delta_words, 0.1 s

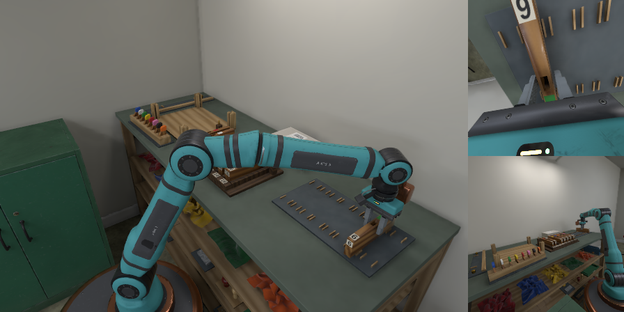R 431 686 711, 0 100 0, -58 0 82, 34. Base. Camera 1610, 0 51 86, 100 1 0

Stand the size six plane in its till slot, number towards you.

R right 0 close 34 B500500500
